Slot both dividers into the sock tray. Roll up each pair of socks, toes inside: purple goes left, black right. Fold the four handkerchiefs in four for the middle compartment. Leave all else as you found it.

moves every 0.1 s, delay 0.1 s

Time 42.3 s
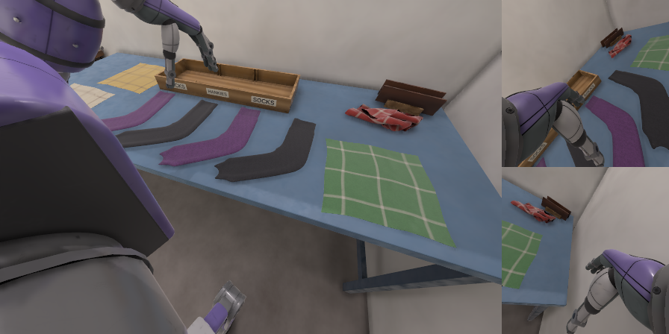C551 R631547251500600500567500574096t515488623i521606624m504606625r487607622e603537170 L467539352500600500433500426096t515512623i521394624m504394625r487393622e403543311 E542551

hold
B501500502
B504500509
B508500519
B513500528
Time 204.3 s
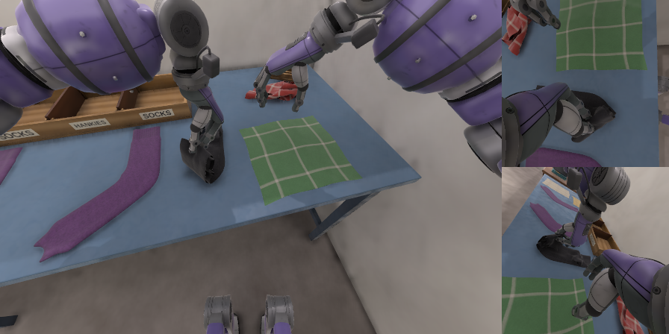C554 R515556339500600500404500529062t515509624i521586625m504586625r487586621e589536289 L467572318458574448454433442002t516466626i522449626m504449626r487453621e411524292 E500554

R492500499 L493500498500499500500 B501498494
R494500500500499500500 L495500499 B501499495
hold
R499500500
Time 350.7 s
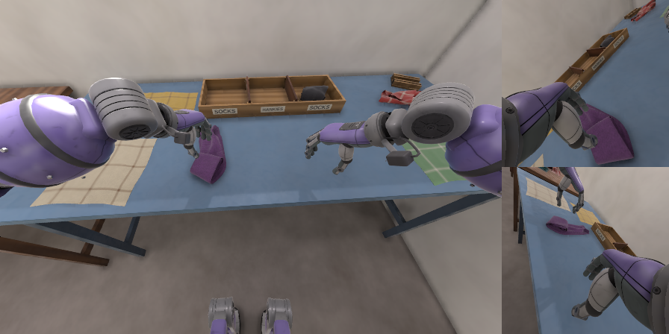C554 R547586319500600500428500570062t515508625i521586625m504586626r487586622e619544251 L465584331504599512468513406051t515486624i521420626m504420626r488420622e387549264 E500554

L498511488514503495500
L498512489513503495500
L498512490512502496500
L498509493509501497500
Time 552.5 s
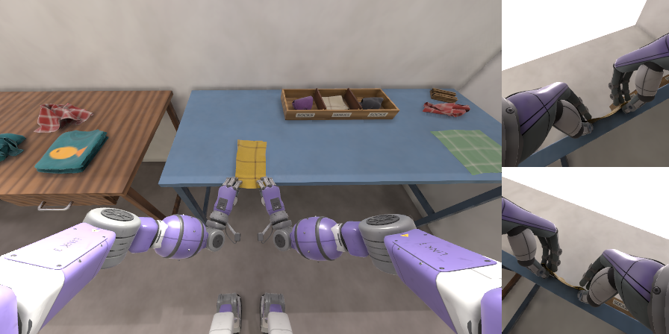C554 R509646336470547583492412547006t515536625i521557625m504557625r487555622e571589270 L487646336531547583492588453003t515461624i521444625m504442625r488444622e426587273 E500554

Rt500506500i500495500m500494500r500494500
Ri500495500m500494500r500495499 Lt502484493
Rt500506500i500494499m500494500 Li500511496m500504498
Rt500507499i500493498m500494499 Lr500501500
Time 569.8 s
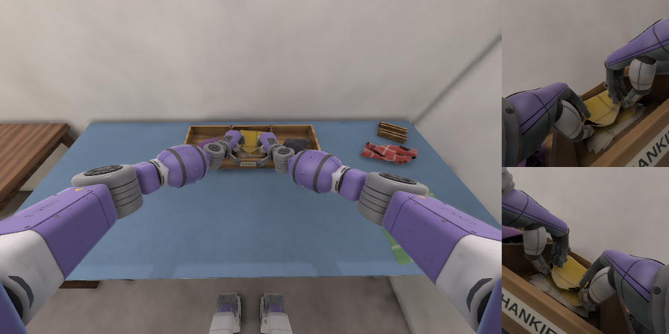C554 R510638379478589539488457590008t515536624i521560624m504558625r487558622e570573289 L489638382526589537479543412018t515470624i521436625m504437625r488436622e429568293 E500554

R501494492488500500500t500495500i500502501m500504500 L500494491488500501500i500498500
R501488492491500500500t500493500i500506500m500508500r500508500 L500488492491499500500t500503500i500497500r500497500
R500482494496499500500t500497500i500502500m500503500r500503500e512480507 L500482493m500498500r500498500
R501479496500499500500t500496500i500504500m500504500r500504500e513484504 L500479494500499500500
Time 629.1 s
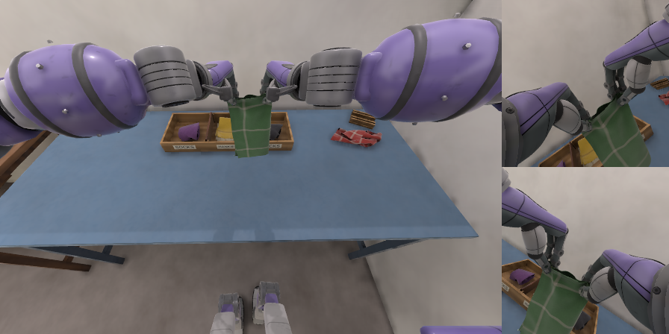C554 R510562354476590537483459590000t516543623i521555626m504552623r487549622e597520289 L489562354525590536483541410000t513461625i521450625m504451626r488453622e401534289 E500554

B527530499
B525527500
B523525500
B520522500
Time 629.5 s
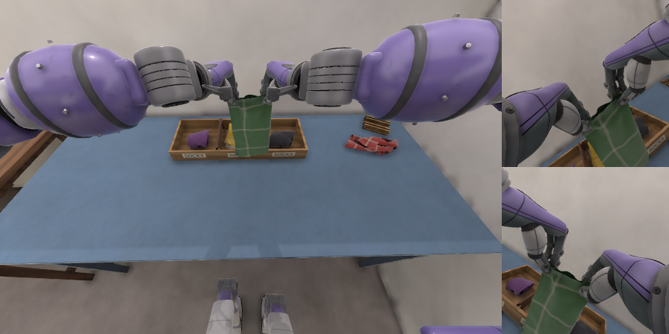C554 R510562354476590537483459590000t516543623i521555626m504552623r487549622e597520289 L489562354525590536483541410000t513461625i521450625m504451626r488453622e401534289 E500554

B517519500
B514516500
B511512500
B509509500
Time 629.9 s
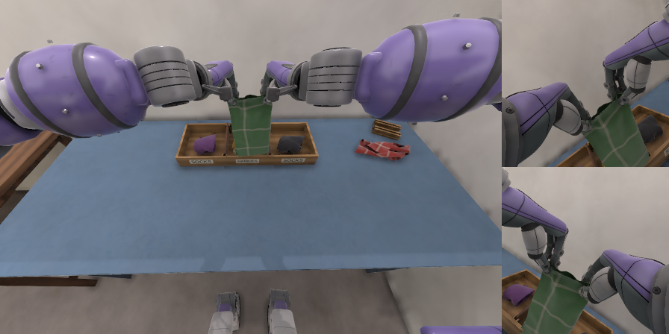C554 R510562354476590537483459590000t516543623i521555626m504552623r487549622e597520290 L489562354525590536483541410000t513461625i521450625m504451626r488453622e400534290 E500554

B505506500
hold
hold
hold
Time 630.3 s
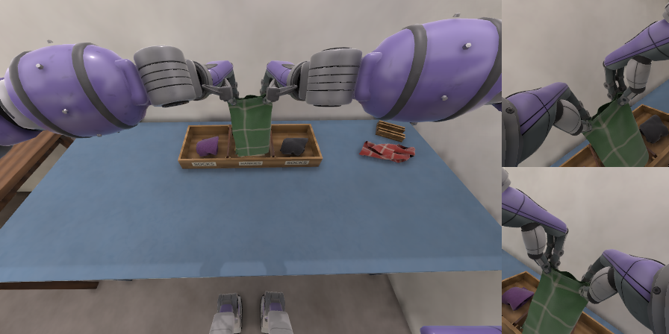C554 R510562354476590537483459590000t516543623i521555626m504552623r487549622e597520289 L489562354525590536483541410000t513461625i521450625m504451626r488453622e401534289 E500554

hold
hold
hold
hold
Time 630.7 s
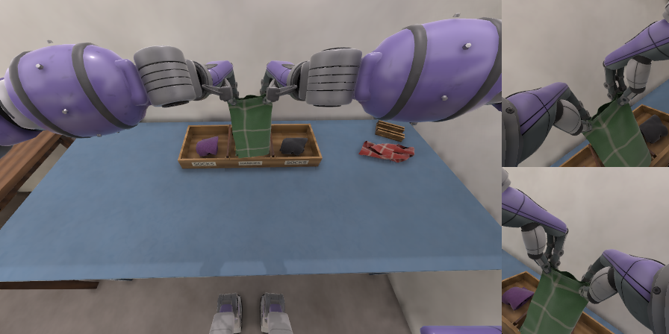C554 R510562354476590537483459590000t516543623i521555626m504552623r487549622e597520290 L489562354525590536483541410000t513461625i521450625m504451626r488453622e401534289 E500554

hold
hold
hold
hold
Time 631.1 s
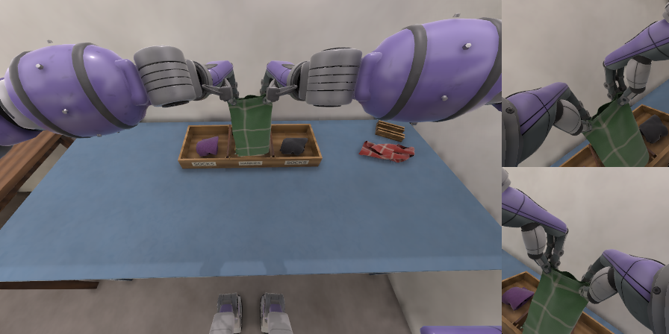C554 R510562354476590537483459590000t516543623i521555626m504552623r487549622e597520290 L489562354525590536483541410000t513461625i521450625m504451626r488453622e401534289 E500554

hold
hold
R500500500
R499500503 L499500503
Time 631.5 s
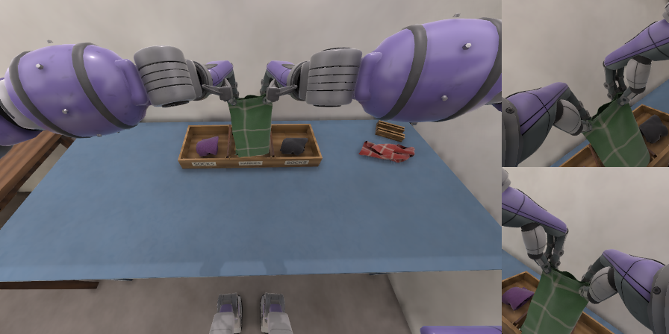C554 R510562354476590537483459590000t516543623i521555626m504552623r487549622e597520290 L489562354525590536483541410000t513461625i521450625m504451626r488453622e401534289 E500554

R498501508 L498500508
R497502513 L497502513
R496505519 L496505518
R496510519 L496510518
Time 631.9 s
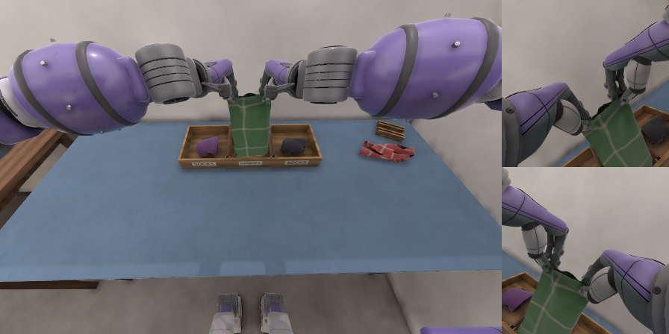C554 R509563357476590537483459590000t516543623i521555626m504552623r487549622e596520291 L488563358525590536482541410000t513461625i521450625m504451626r488453622e401535290 E500554

R498516515 L497516515
R499520511 L499521511
R500523508e495511504 L499522508
R500524508 L499524508501499500500
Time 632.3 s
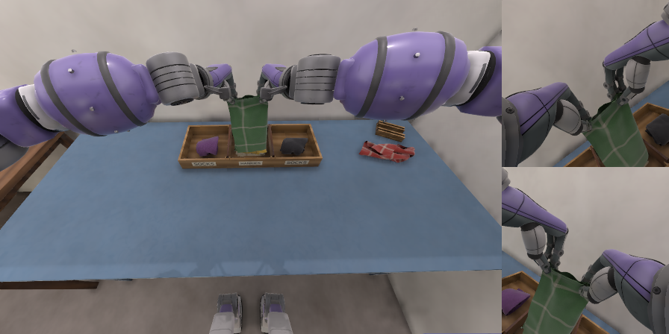C554 R508570365476590537483459590000t516543623i521555626m504552623r487549622e592525294 L487570365525590536482541410000t513461625i521450625m504451626r488453622e403539290 E500554

R499523509502500500500 L500522509502499500500e504511501
R500522510503500500500 L500521510503500500500e505510501
R501521512503500500500 L500521512503500500500
R501519513 L500520513503500500500
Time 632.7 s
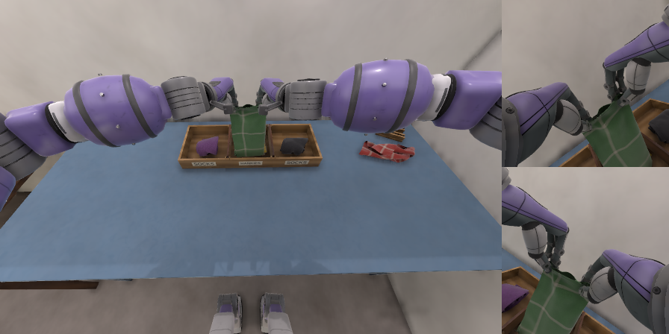C554 R508580369476589539483457589000t516543623i521555626m504552623r487549622e589532295 L486580369524589539483543412000t513461625i521450625m504451626r488453622e405545291 E500554

R500520515502500500500 L500520515
R501519516503500500500 L500519516502500500500
R501519516 L500518516502500500500
R501518516502500500500e490511503 L500518516502500500500
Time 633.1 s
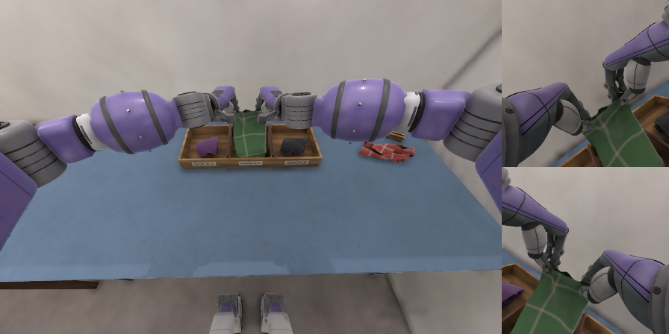C554 R508588375476588541483454587000t516543623i521555626m504552623r487549622e587537296 L487588375524588541483546413000t513461625i521450625m504451626r488453622e408549292 E500554

R501517516503500500500e490512503 L501518516503500500500
R501518516e489514503 L500519516
R501519516502501500500e489516502 L501519516502500500500
R501517517503501501500e488515502 L501517517503500500500
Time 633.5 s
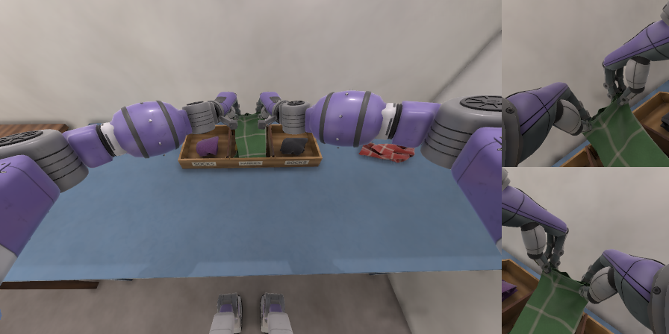C554 R508597383476587544483452586000t516543623i521555626m504552623r487549622e581544298 L487597383524586544483549414000t513461625i521450625m504451626r488453622e415555293 E500554

R501519516e487516501 L500519516
R501517515502500500500e487516501 L500517515502500500500
R500517514e486515501 L500516515502499500500
R500515512502500500500e487514500 L500516512502499500500
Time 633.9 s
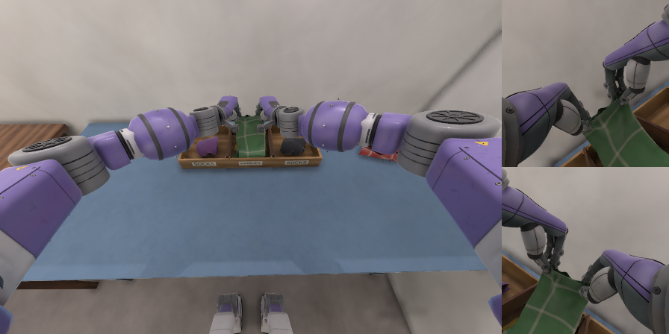C554 R509605390476585547483449584000t516543623i521555626m504552623r487549622e575551299 L487605390524585547483551416000t513461625i521450625m504451626r488453622e421560294 E500554

R501509510 L500509510502500500500
R501506506 L500507505
R500504502 L500503502
hold
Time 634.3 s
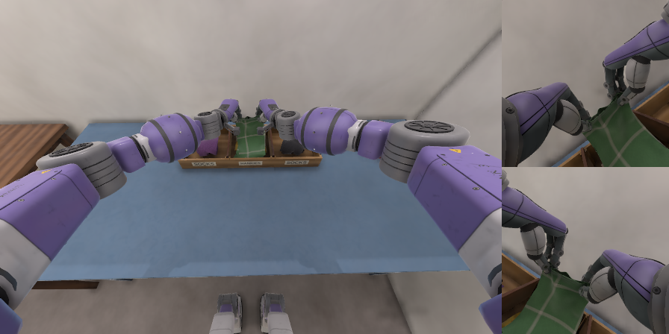C554 R509609394476584548483448584000t516543623i521555626m504552623r487549622e572554299 L488609394524584548483553417000t513461625i521450625m504451626r488453622e425562295 E500554

hold
hold
hold
hold
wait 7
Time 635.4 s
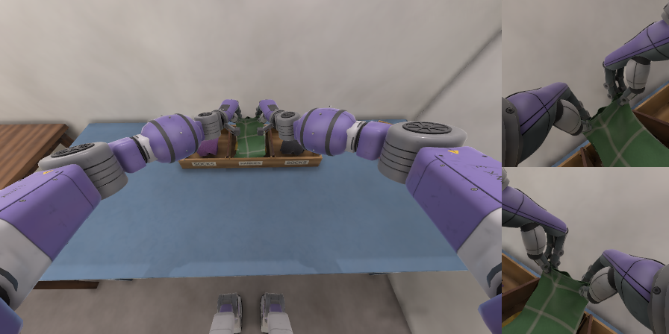C554 R509609394476584548484448584000t516543623i521555626m504552623r487549622e572554299 L487609394524584548483553417000t513461625i521451625m504451626r488453622e425562295 E500554

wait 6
R501503498 L500504498
R501507495 L500508494
R502512493499499500500 L501512491499499500500
R502515491 L500514489498499500500
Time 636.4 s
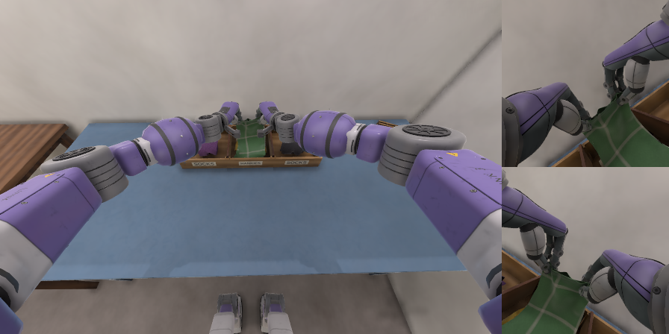C554 R509612392475585547483448584000t516543623i521555626m504552623r487549622e572556298 L488612392524584548483552416000t513461625i521451625m504451626r488453622e425565293 E500554

R502515490499500500500 L501515489498500500500
R501516490498500499500 L500516489498499500500e498506495
R502515491498499499500 L500516488498499500500
R502516490498499500500 L501516488498499500500
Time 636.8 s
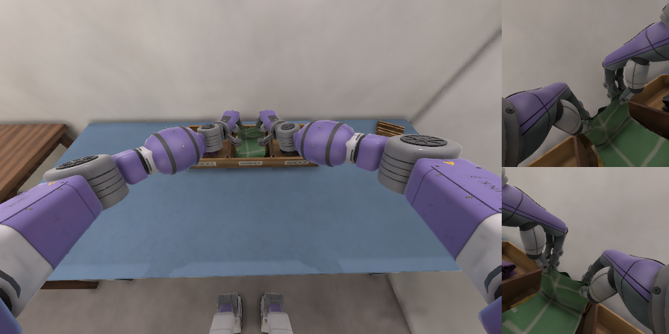C554 R509619387476586545482450585000t516543623i521555626m504552623r487549622e573560295 L488619386524586546484550415000t513461625i521451625m504451626r488453622e424568291 E500554

R502516489498499500500 L501515488498499500500
R502514490498499500500e502503498 L501515488498500500500
R501515490497499500500e501503498 L500515488497500500500
R501515491497500500500e500506497 L500516489497499500500
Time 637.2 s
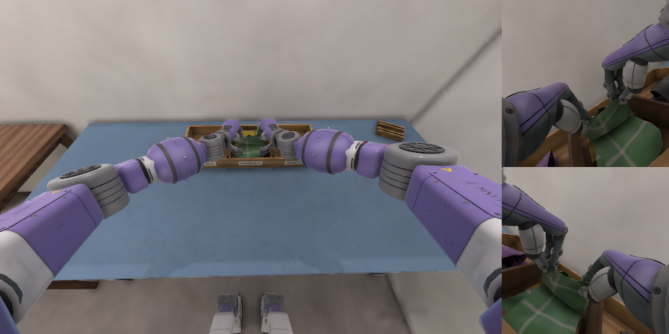C554 R510626383475587542481453586000t516543623i521555626m504552623r487549622e574562294 L489626381524587543485547413000t513461625i521451625m504451626r488453622e424572288 E500554

R501517492497500500500e499507497 L500517490497499500500
R501518493496499500500 L500518491496499500500
R501517494496499500500 L500517493496499500500
R501514496497500500500 L500515494497500500500
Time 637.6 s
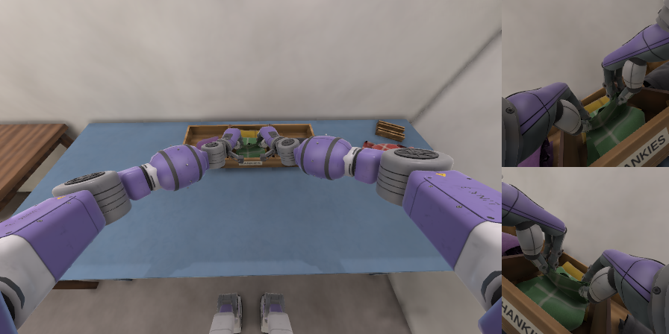C554 R510632379475589537480457588000t516543623i521555626m504552623r487549622e574565293 L489632377523589539486543411000t513461625i521451625m504451626r488453622e424574286 E500554

R501511497498500500500 L500512495497500500500
R501508497498500500500 L500508496
R501504499 L500504498
hold
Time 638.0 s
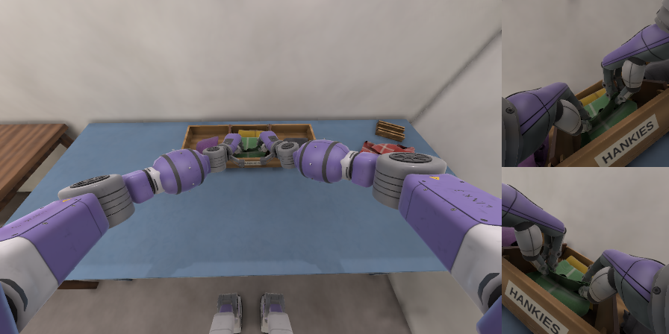C554 R510637378474590534480460590000t516543623i521555626m504552623r487549622e572567292 L489637375523590536487540409000t513461625i521451625m504451626r488453622e426575286 E500554

hold
hold
R501500500499500499500t501514495i499488496r500501500 L499500501499500500500t504479492i499512495m500507496r500499500
R501499500498500499500t500505498i499494497m500501500r500505500 L499499501498500500500t503486495i500506497m500503497r500497500
R500498501498500500500t499496501i500501499m500505502r500509500 L499499501497500500500t502500499i501492501m500494499r500490500
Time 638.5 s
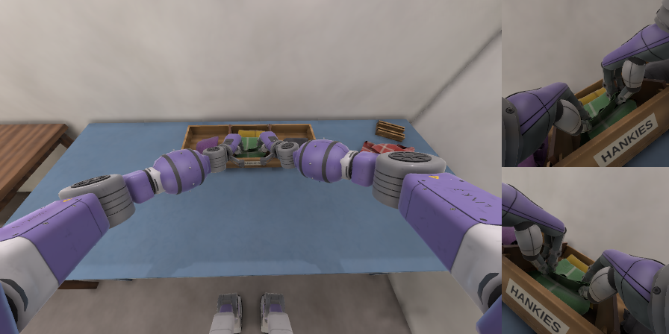C554 R510637378475591533480462590000t516543623i521555626m504553624r487550622e572565293 L489637375523591535487538409000t513461625i521451625m504450626r488452622e426575286 E500554

R501499501497500500500t499493502i500502500 L499499500497500500500t502498499i500497500m500497499r500495500
R500499500496500500500t499489502i500506500m500508502r500508500 L499498500496500500500t502503500i500488501m500492500r500492500
R499498500496499500500t500494501i500504500m500503500r500503500 L500497500496500500500t502500500i500490500m500497500r500498500
R499498499496499500500t500494500i500506500m500505500r500506500 L500498500496500500500t501506500i500489498m500493500r500493500
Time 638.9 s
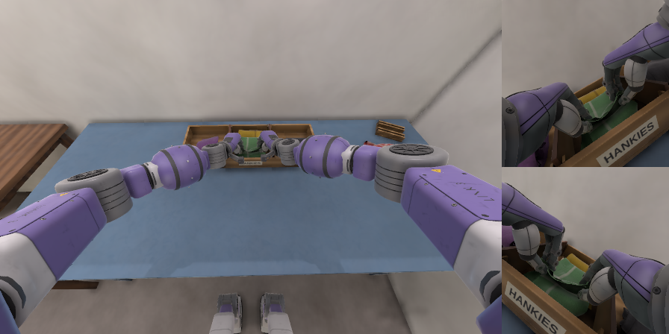C554 R511636378475593528479466592011t515534625i521560625m504560626r487560622e572562295 L489636375523593530487533407005t515463625i521442626m504443625r488443622e425572288 E500554

R499496498495500500500t500499500i500501500m500501500r500501500 L501497500495501500500t500501500i500499499m500499500r500499500
R499492496491501499500t500496500i500504500m500504500r500504500 L501492498491501500500t500506500i500497500m500494500r500494500e497478513
R499488494489501499500t500498500i500501500m500502500r500502500 L500487496489501500500t500503500i500500501m500497500r500497500e495473515
R501484494492501500500t500497500i500504500m500504500r500504500 L499483496492501500500t500506500i500496500m500494500r500494500e493477511
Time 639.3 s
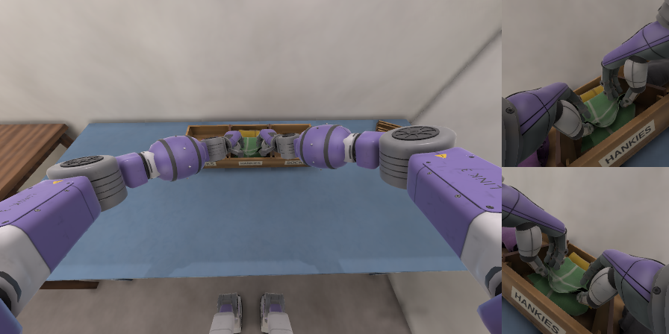C554 R510633376475595518480477595018t515530625i521563625m504563625r487564622e571553299 L489633374523595519486522404015t515468625i521438626m504438625r488438622e424564293 E500554

R501482494496501500500i500502500m500502500r500502500 L500482496t500502500i500499500m500499500r500498500e491483506
R501479495500501499500t500497500i500503500m500503500r500503500 L500479497500501500500t500504500i500496500m500496500r500496500
R500478494502501500500m500501500r500501500e511484500 L500478497502502500500t500502500i500498500m500499500r500498500
R503479491504501500500t500497500i500502500m500502500r500502500e517489496 L497479494504501500500t500504500i500497500m500496500r500497500
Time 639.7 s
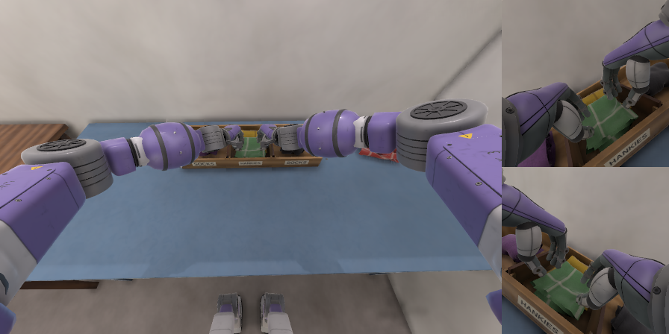C554 R511625373476596517482479596024t515527625i521566625m504566625r487567622e575544300 L488625372523596517484521403022t515472625i521434626m504434625r488434622e419558294 E500554

R506482488505500500500 L495481490506501500500t500502500m500498500
R508484486506500500500t500498500i500502500m500502500r500502500 L493484487506501500500t500503500i500497500m500497500r500497500
R508483485507501500500m500502500r500502500 L492483487507500500500i500498500r500498500
R507485486507501500500t500498500i500502500 L493486487507500500500t500502500i500498500m500498500r500498500
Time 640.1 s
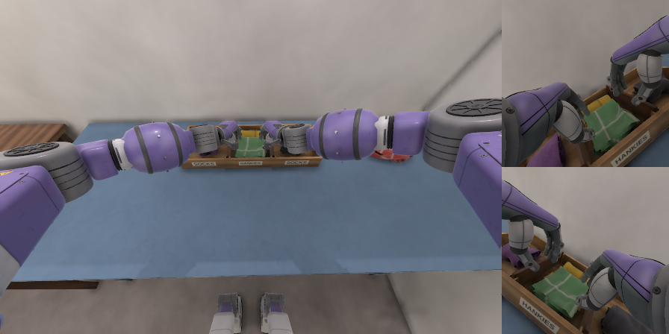C554 R514617368476594525483470594028t515525625i521568625m504569625r487569622e585544296 L486617367524594526484530406028t515474624i521432626m504431625r487431622e411558289 E500554

R507487488507500500500m500501500r500502500 L493487489506501500500t500502500
R505490491505500500500r500501500 L494490491505501500500i500499500r500499500
R503493493503500501500 L496493494
L499497497501500500500
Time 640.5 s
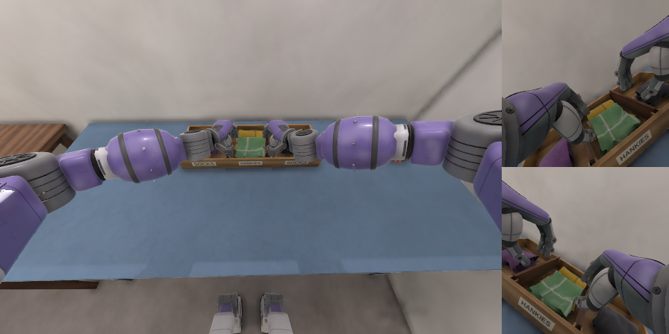C554 R516612363476591533483463591030t515524625i521570625m504569625r487570622e591545292 L483612364524592532483537409031t515476624i521430626m504430625r487430622e406559285 E500554

R501499499 L500499499501500500500
hold
hold
hold
B500498500
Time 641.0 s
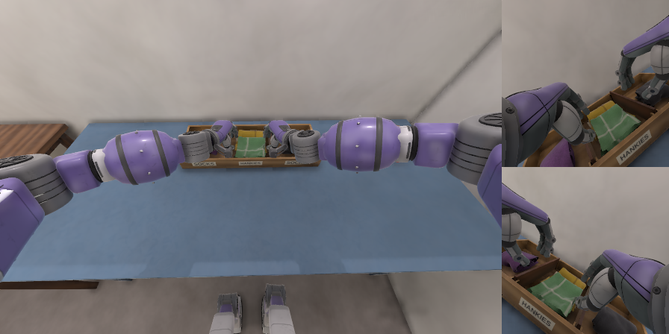C554 R516611363476591533483462591031t515524625i521570625m504569625r487570622e591545292 L483612363524591533483538409031t515476624i521430626m504430625r487430622e406559285 E500554

B499495500
B499491500
B499488500
B499484500
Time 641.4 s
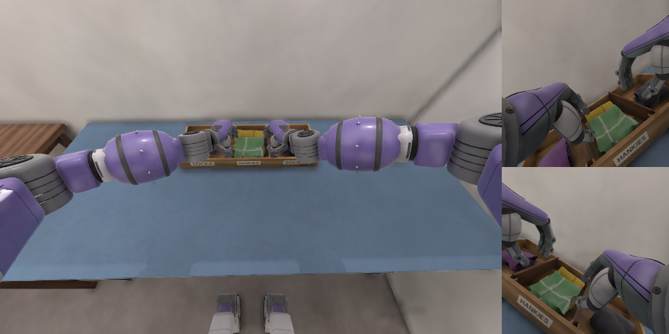C554 R516611363476591533483462591031t515524625i521570625m504569625r487570622e592545292 L483612363524591533483538409031t515476624i521430626m504430625r487430622e406559285 E500554

B498481500
B498478500
B497476500
L500500500 B497473500
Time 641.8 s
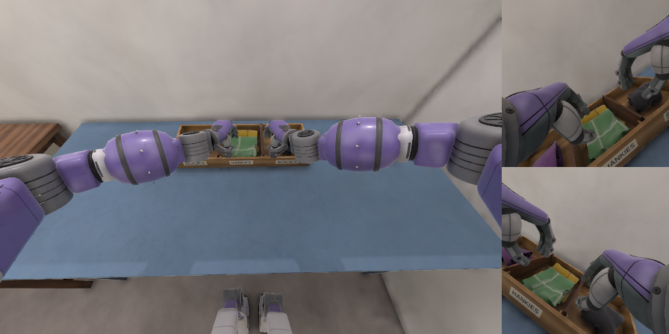C554 R516611363476591533483462591031t515524625i521570625m504569625r487570622e592545292 L483612363524591533483537409031t515476624i521430626m504430625r487430622e406559285 E500554

B497470500
B497467500
B497466501
B497465501
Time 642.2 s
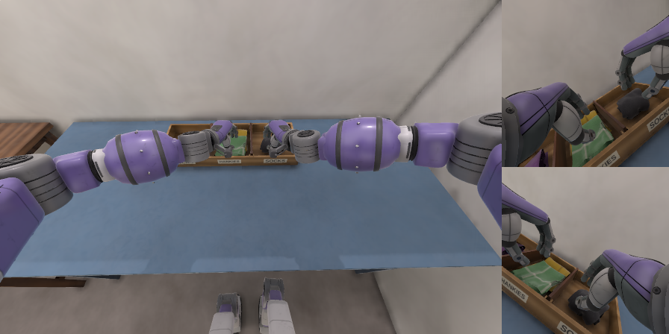C554 R516611363476591533483462591031t515524625i521570625m504569625r487570622e590545292 L483612363524591533483537409031t515476624i521430626m504430625r487430622e404559285 E500554

B496463500
B496463500
B496462500
B496462500
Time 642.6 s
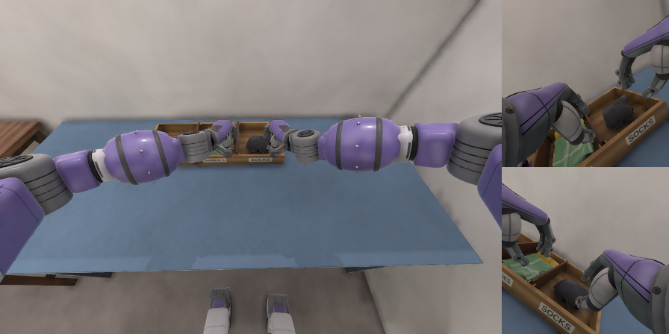C554 R516611363476591533483462591031t515524625i521570625m504569625r487570622e591545292 L483612363524591533483537409031t515476624i521430626m504430625r487430622e406559285 E500554

B496462500
B496461500
B496462500
B497463500
